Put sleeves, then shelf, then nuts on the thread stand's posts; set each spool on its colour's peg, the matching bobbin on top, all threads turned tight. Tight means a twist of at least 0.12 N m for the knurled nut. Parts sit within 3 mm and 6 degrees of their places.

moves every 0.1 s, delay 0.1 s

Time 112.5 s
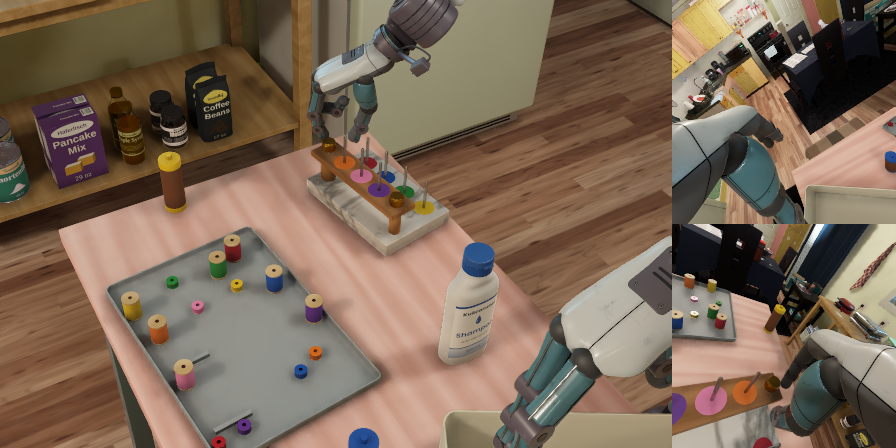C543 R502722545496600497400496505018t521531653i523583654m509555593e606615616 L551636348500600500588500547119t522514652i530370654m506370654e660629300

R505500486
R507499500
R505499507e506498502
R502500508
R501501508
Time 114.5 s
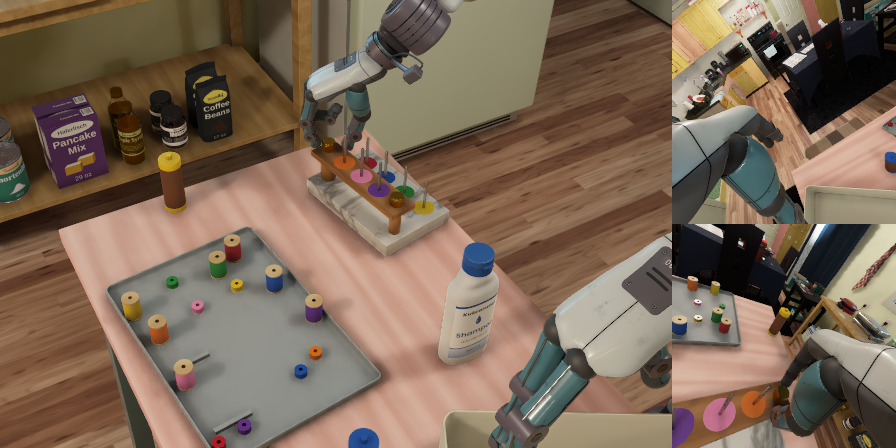C543 R502722540496600497400496504019t521530653i523585654m509555593e604617615 L550637348501600500588500547119t522514652i530370654m506370654e660629300

R505500507
R502500508
R501500508i499497500
R502500508i499496500
R504500506
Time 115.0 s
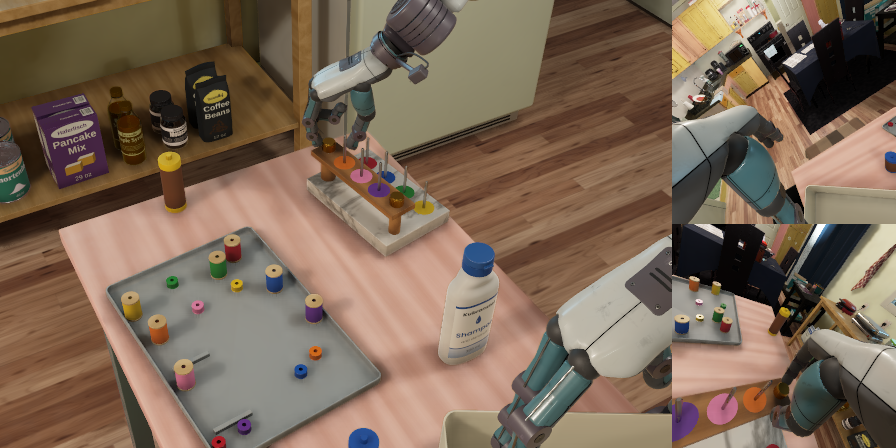C543 R504722543496600497400496504020t521530653i522588655m509555593e607615616 L550636348500600500588500547119t522514652i530370654m506370654e660629300

R505500505i500496500
R506500504
R507500504i500495499
R507500502
R508500502i501494499
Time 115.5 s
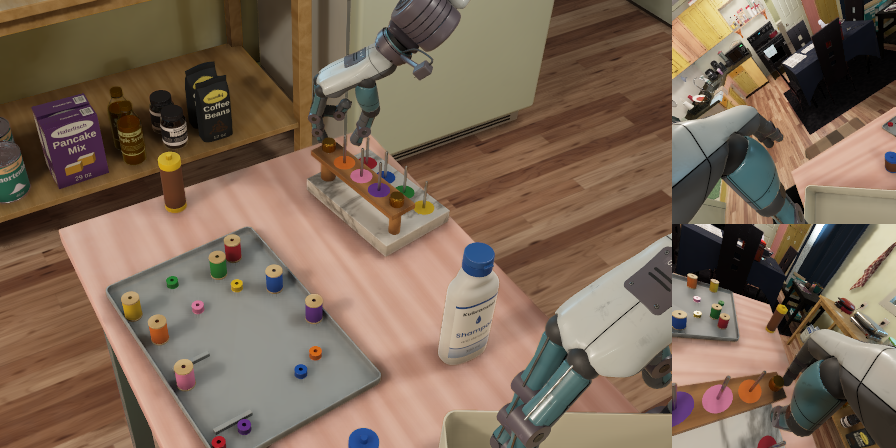C543 R506722545495600497400496505020t521531653i522587655m509555593e609612617 L550636348500600500588500547119t522514652i530370654m506370654e660629300

R508500503
R502499504
R485499502
R475500495i500502500
R482501481i499503500
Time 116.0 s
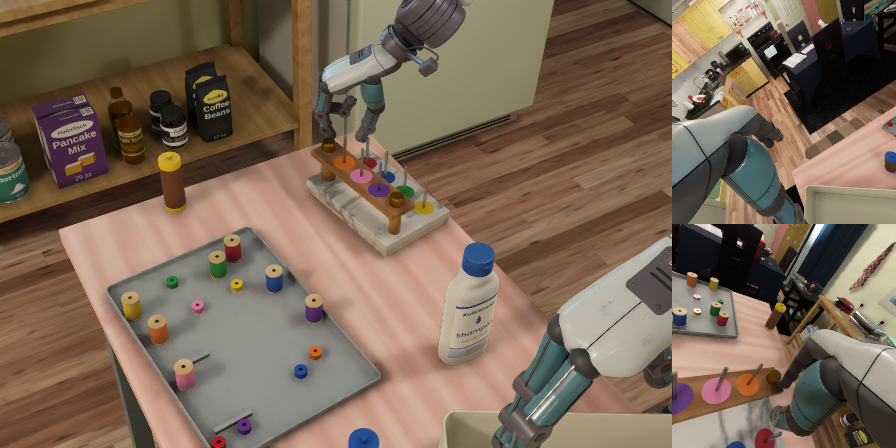C543 R506722547495600497400495505017t521531653i523582655m509555593e610612617 L551636348500600500588500547119t522514652i530370654m506370654e660629300

R496501476
R505500487
R507499500i500501500
R505499507
R502500508
